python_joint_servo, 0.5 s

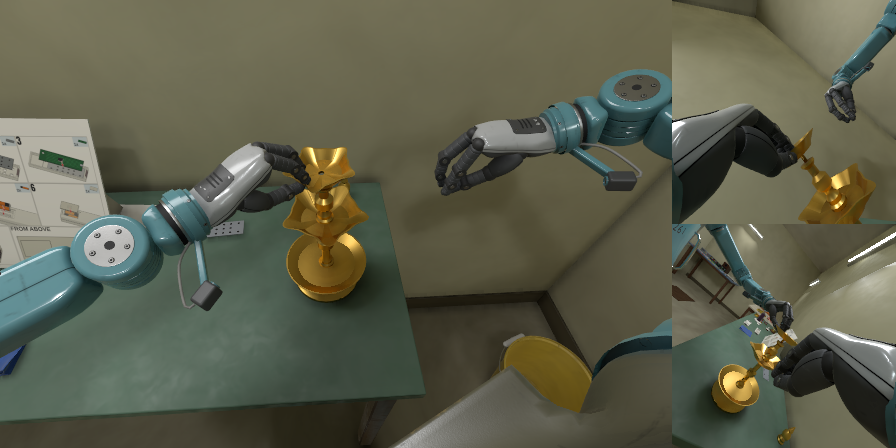R joints 111 105 -109 113 149 -53 -78, 376 -352 252, 24 43 -87, 42 76 50, 0, tips 13 43 123, 22 50 125, 4 53 125. L joints 75 24 -84 104 133 4 -64, 460 -146 281, 22 -80 -56, -15 54 -83, 0, tips 17 -39 123, 20 -52 125, 6 -51 125. Torso joints 299. Base. Head -28 49. Camera 141 -36 572, 58 -31 -75, -46 -89 0
right.servo_j([1.929, 1.831, -1.910, 1.978, 2.594, -0.922, -1.362])
right.gripper.move(0.000)
right.move_thumb(0.013, 0.043, 0.123)
right.move_index(0.022, 0.050, 0.125)
right.move_middle(0.004, 0.053, 0.125)
left.servo_j([1.302, 0.419, -1.472, 1.809, 2.314, 0.077, -1.119])
left.gripper.move(0.000)
left.move_thumb(0.017, -0.039, 0.123)
left.move_index(0.020, -0.052, 0.125)
left.move_middle(0.006, -0.051, 0.125)
torso.move(0.299)
base.move(0.000, 0.000, 0.000)
head.move(-0.483, 0.851)

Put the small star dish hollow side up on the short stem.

right.move_thumb(0.014, 0.044, 0.122)
right.move_index(0.022, 0.049, 0.125)
left.servo_j([1.289, 0.418, -1.472, 1.811, 2.303, 0.079, -1.122])
left.move_thumb(0.019, -0.062, 0.113)
left.move_index(0.019, -0.034, 0.116)
left.move_middle(0.005, -0.041, 0.119)
